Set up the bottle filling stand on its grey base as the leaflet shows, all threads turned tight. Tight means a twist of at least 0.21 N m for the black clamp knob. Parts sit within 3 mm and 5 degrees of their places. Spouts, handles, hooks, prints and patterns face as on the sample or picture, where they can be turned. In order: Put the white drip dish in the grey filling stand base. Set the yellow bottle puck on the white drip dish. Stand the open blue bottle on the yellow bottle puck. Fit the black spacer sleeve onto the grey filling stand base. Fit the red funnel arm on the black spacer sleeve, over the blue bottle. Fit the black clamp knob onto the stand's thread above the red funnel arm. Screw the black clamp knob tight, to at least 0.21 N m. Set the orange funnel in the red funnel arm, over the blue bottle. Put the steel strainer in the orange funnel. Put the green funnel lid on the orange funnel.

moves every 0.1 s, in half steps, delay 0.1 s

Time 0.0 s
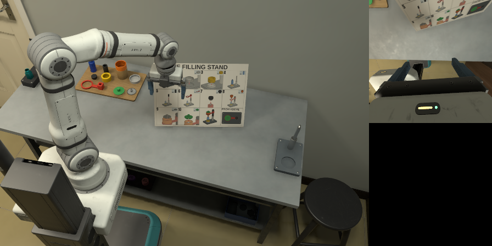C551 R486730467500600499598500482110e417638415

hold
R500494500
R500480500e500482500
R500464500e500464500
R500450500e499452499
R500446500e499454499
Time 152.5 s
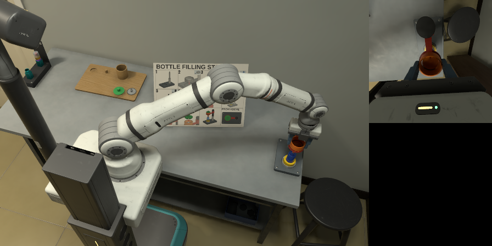C551 R615772439501600500596499471056e531673426

hold
hold
R500492500
R500476500
R498458501500500500460
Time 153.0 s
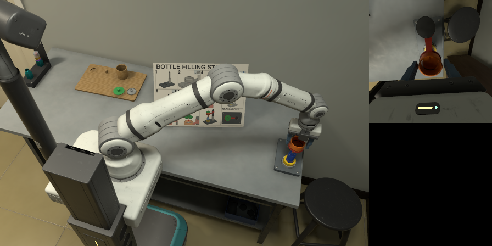C551 R615771439500600499596499471067e531673426

R491444504500500500460
R478444510500500500460
R453462520500500500463
R423482533
R393492545
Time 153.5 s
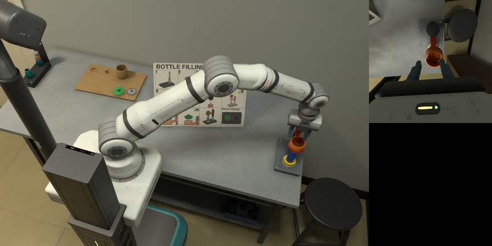C551 R610760441501600500596499471043e526664427

R373494554
R359494559
R353496561
R349496563
R351496564
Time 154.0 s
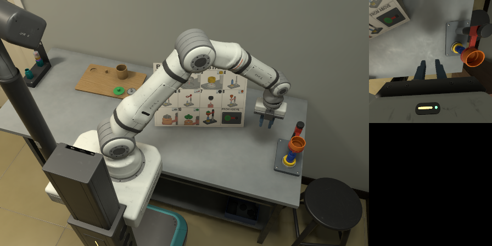C551 R578759454501600500596499472024e506645432

R351494564
R351496564
R349496563
R349496563502500503500
R350496560
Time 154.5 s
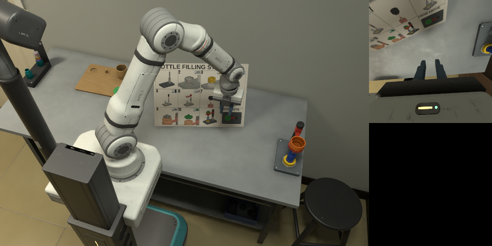C551 R540758470501600499596498472024e484633437

R349496558
R346498558499500503500
R345498556
R345498553
R345498549
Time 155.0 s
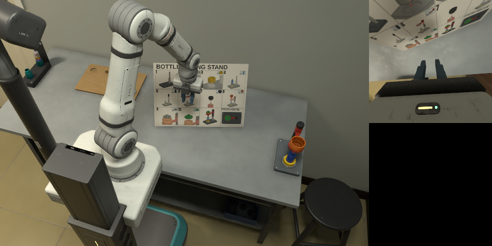C551 R502757485501600500596499472024e465627438

R342498548
R342500548
R343500550
R344502552
R346506558
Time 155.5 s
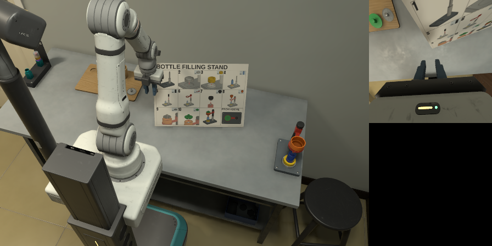C551 R463757496501600500596499472024e450626440

R359520566
R386540581
R421564597
R462586612
R496602619
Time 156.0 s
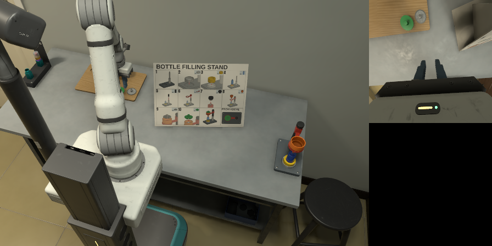C551 R432764514501600500596499472024e439633457

R519608618
R528604609
R524592590
R520576566
R512554535
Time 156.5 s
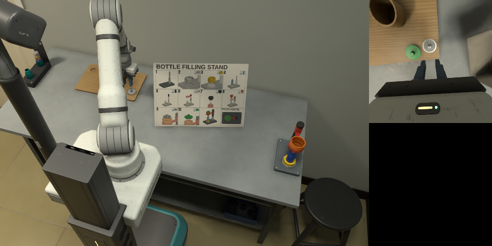C551 R434789540500600499596500472024e438655487

R506534516
R502518506
R502510503
hold
hold
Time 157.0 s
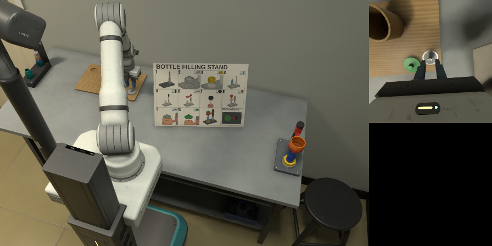C551 R436798545500600500596500472024e439662493

hold
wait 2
R497516499
R496532501
R497536499
R500528500500500500484
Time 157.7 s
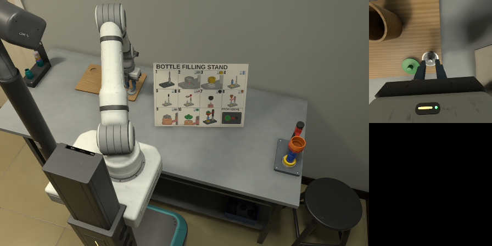C551 R435801545500600500596500472024e439665495

R500516500
R500508500
hold
R500502500
hold
R500502500500500500496
R500502500500500500504
